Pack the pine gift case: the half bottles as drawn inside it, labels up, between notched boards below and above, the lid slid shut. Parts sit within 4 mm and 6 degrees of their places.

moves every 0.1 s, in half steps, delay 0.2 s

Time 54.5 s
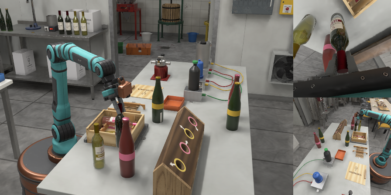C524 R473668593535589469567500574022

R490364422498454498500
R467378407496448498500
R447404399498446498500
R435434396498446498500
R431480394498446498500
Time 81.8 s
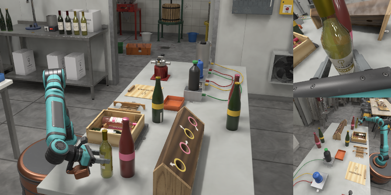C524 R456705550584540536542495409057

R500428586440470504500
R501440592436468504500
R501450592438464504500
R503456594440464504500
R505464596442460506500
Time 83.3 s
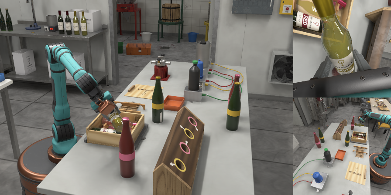C524 R461686610550586513580449530057

R507514592454446509500
R507516592456444509500
R505520590456444507500
R505522590458442509500
R504528588460444509500
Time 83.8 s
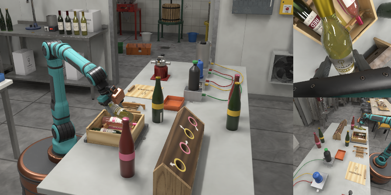C524 R463690630540592500560473576057

R502540578464448509500
R500550564472458507500
R499552542482472503500
R499542522492486500500
R498524508
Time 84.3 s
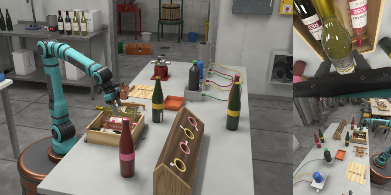C524 R464701646536593491529499596057

hold
hold
hold
R498510502498500500500
R496530502
R496556500
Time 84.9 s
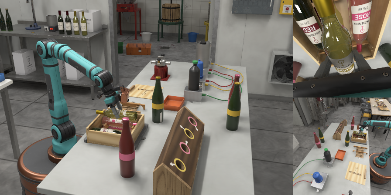C524 R464705647536593490527499596057

R496568500
R496574500
R498568502
R498554502
R498542502
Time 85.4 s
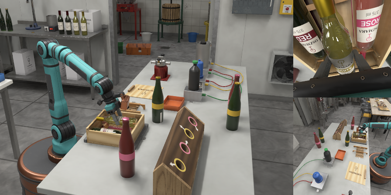C524 R464719647536593490526500596057

R496528502
R496520502
hold
hold
hold
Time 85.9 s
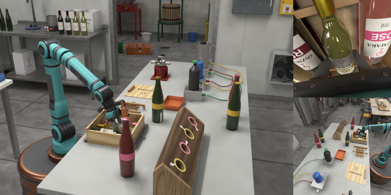C524 R464728647536593490526500596057

R500498502
R500500502
hold
hold
R498494502
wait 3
R498498502500500500510
R498498502500500500504
R500494502
R500482500
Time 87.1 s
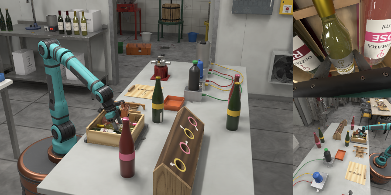C524 R463728647536593490527500596067

R500462500
R498432500
R498412504
R502404510
R509416528502500502500
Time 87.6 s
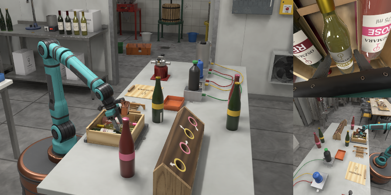C524 R464721647536593490527500596061

R522436561506498506500
R533458599510498508500
R540478633512496512500
R536492649512498514500
R530502659512498516500
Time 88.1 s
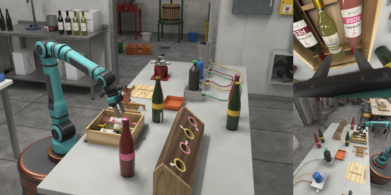C524 R468706658533594494526497597061

R521508661512498516469
R513512664511498518500
R503512662509498518500
R493512662507498518500
R481510661505500518500
